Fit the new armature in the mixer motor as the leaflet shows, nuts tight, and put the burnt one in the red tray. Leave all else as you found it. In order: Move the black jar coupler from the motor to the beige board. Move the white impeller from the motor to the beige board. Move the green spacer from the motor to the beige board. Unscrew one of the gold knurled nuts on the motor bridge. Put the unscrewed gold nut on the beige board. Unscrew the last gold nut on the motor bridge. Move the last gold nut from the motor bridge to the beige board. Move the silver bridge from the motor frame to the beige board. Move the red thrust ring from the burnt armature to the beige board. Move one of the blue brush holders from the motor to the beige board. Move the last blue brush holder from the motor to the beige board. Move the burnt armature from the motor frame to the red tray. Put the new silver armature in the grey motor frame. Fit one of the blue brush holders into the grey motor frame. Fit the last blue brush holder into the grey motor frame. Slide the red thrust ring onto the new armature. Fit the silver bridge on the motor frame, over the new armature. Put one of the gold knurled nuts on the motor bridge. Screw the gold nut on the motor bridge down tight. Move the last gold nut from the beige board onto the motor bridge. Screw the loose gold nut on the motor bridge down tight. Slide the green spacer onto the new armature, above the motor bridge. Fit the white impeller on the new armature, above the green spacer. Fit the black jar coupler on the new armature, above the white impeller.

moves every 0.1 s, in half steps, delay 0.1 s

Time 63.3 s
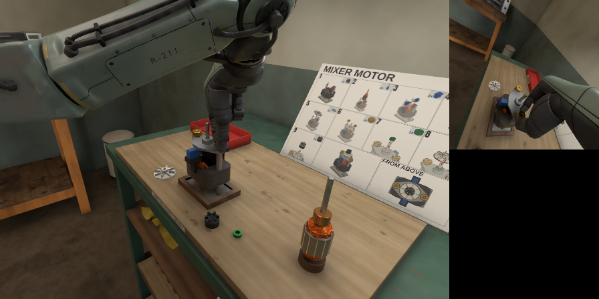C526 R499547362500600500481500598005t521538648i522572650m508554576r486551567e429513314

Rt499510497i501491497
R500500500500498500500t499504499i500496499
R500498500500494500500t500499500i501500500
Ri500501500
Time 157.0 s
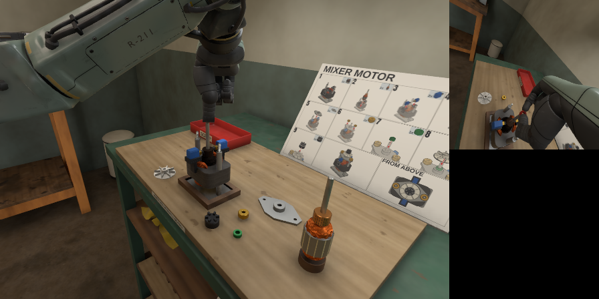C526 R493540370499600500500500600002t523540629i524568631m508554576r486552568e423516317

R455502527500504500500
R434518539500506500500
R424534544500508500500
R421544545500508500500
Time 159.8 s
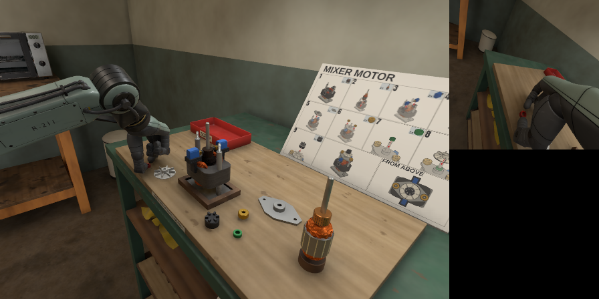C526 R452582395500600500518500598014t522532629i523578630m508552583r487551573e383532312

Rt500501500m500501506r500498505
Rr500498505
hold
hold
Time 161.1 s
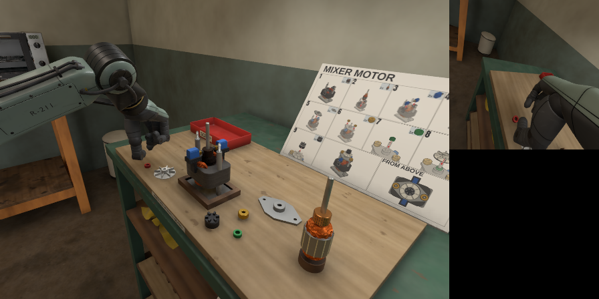C526 R452573395500600500518500598014t522533629i523579630m508553589r487548580e384532313

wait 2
Rt501497505i499505507
Rt501485515i497519517
Rt501472519i497535518
Rt500461513i498534510
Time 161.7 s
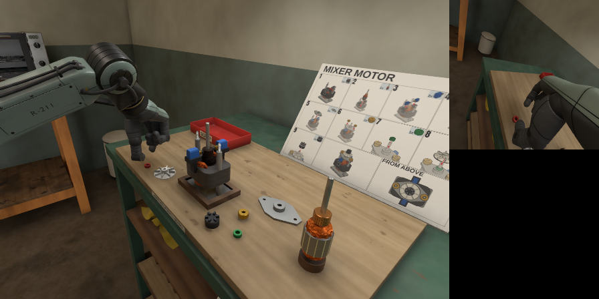C526 R452573395500600500518500598039t523518644i520600648m508553589r487548580e384532313

Rt499469504i500525501
Rt496483498
Rt497494498i500504499
hold
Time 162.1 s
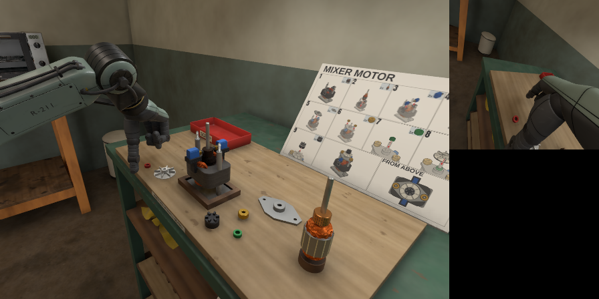C526 R452573395500600500518500598081t520488648i520623649m508553589r487548580e384532313

hold
hold
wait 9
R505486498500498500500t500507501i500499500
R510468495501496498500t500510501i500495501
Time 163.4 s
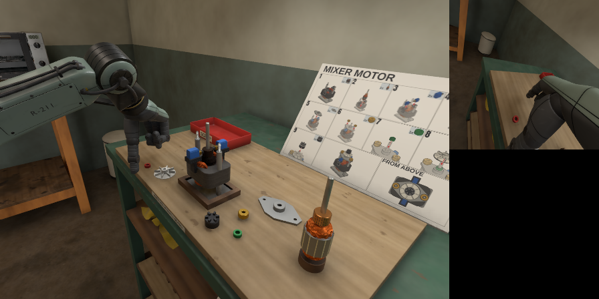C526 R453572394500600500517500598081t520489648i520624649m508553589r487548580e385531313

R520446492503488497500t500512501i500493501
R527430488504480495500t500511501i500491501
R537422485504474493500t500511500i500490500
R544418483504470493500t500511500i500490500
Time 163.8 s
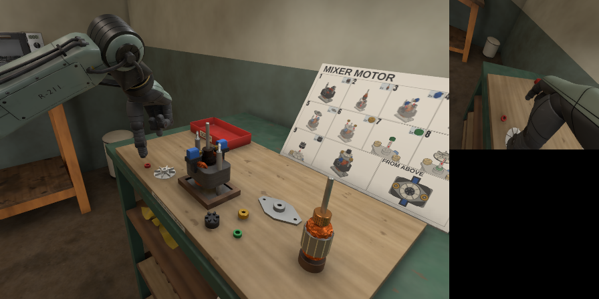C526 R459557392505600503503496600060t520503649i520613650m508553589r487548580e392530316

R550422479502470494500t500511500i500490500
R557426477500470494500t500511500i500490500
R566434474497468497500t500511500i500489500
R573444472496468499500t500510500i500489500
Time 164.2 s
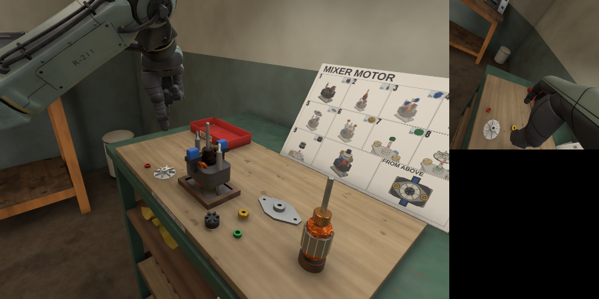C526 R471541387508599506479496598040t520517649i520600650m508553589r487548580e409523321

R580456470495470502500t500509500i500489500
R583470467494470504500t500508500i500489500
R577492472494472504500t499509500i500489500
R568510475494476504500t500498500i500499500
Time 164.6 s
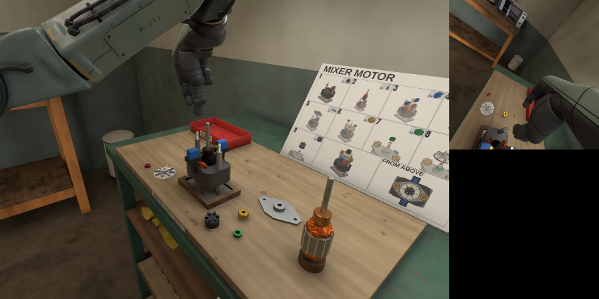C526 R489535380505600504457498590022t520528649i520586650m508553589r487548580e429510324

R558524478494478504500t500503499i500496499m500500499r500500499
R548540483494480504500t500501500i500498500m499500501r500500501
R536548489495486502500t500504500i500496500r500500501
R517542493497492501500t500503501i500497501
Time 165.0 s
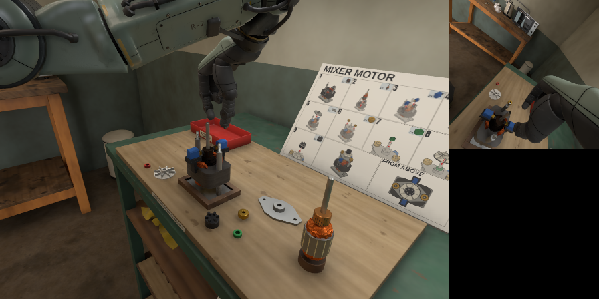C526 R499543376500600500444499583019t520530649i520583650m508552589r487548580e441500325

R505528498t500501500i500499500r500500499
R501512498t500506499i501494499m500500498r500500498
Rt500501500i500499500m501500500r500500499
Rt500505499i500495499m500500499
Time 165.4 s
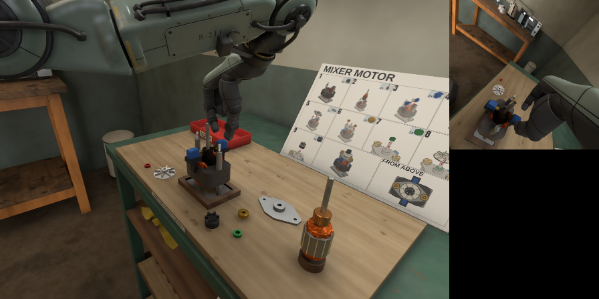C526 R500547375500600500443500582013t520534648i521579650m508552588r487548579e441499325

Rt500498500i500501500m500500501r500500501
R499506502
R499520502498500499500
R499530502
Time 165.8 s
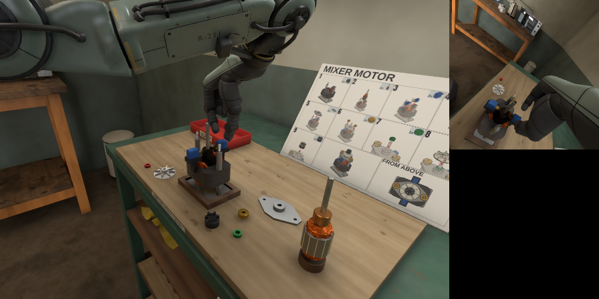C526 R500549375500600500443500582015t520532648i521580650m508552589r487548580e441499326

R500530500
R500524500
R501512498
hold
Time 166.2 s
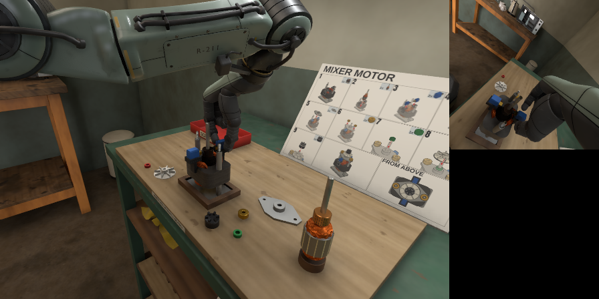C526 R500554375500600499443501582015t520532648i521580650m508552589r487548580e441500326

R500498500
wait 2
Ri499501500
Rt500504500i500498500
hold
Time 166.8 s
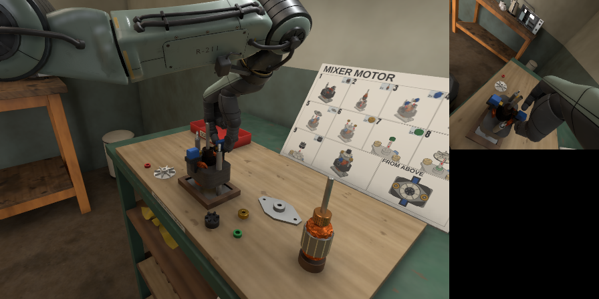C526 R500554375500600499443501582014t520533648i520580650m508552589r487548580e441500326

Rt500504500i500497500
Rt500503500i500497500
Rt500503500
Rt500503500i500497500
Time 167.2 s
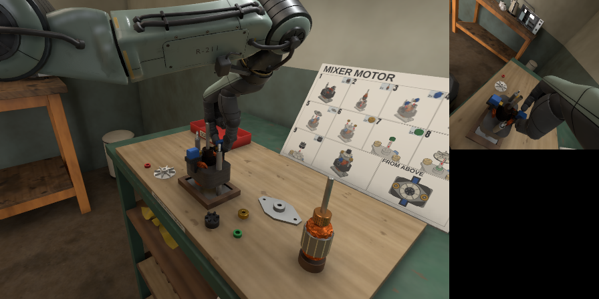C526 R500554375500600499443501582008t520538648i521576650m508552589r487548580e441500326

Rt499503500i500497500
Rt499503500i500497500
Rt500503500i501497500
Rt500504500i500497500
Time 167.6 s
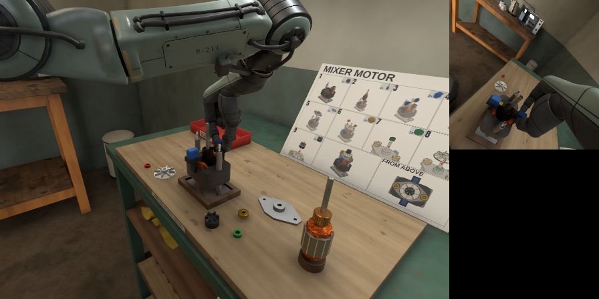C526 R500554375500600499443501582003t519541648i521573650m508552589r487548580e441500326

Rt500499500i500497500
Rt500499500i499501500
Rt501506498i501495498m500500499r500500499
Rt502514496i502489496m500500496r500500496
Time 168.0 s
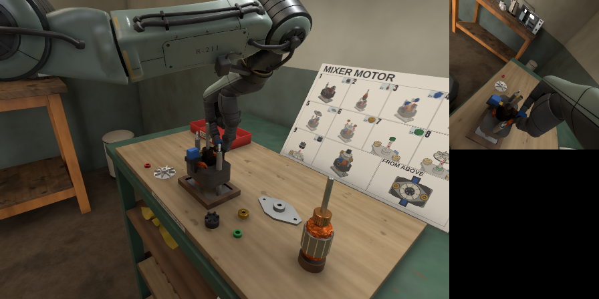C526 R500554375500600499443501582002t519541648i521572650m508552589r487548580e441500326

Rt502519494i503483494
Rm500500496r500500496
R500496500m500500496r500500497
R500490500m500500496r500500497
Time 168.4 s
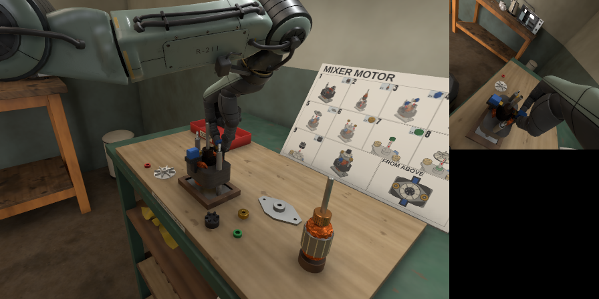C526 R500554375500600499443501582000t520543648i522570649m508553584r487548575e441500326

R500486500m500500496r500501497
R500486500m500500496r500501497
R500490500
Rm500500497r500501497
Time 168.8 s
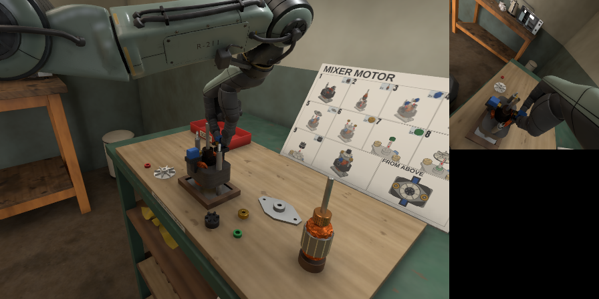C526 R500551375500600499443501582000t519543648i522570649m508553579r487549571e441500326

hold
Rm500501497r500501498
R497500501
R490496511r500502499
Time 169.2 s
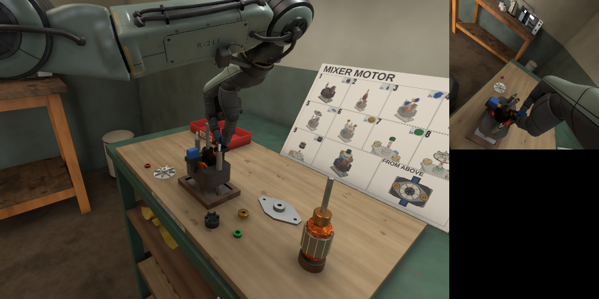C526 R500551376500600499443501582000t519543648i522570649m508554576r487550568e441500326

R479494524
R467496548
R454500571501500503500
R444510582
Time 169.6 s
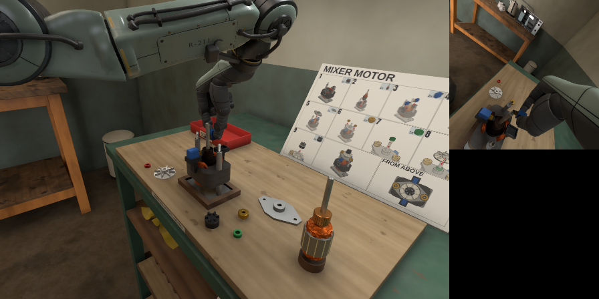C526 R493550386500600500443500582000t519543648i522570649m508554576r487552568e437502330

R440520581501500503500
R432532570
R423542552504500501500
R419554531
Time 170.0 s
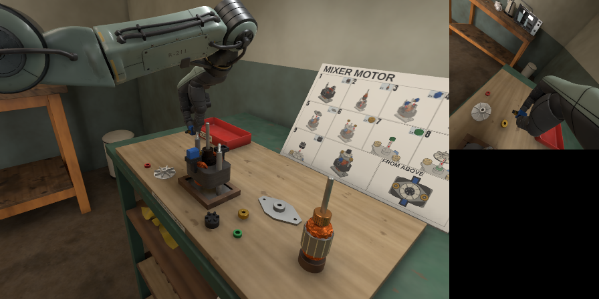C526 R478557402498600500443499582000t519543648i522570649m508554576r487552568e427508335

R421564513503500503500
R436568501
R455568495
R477554494
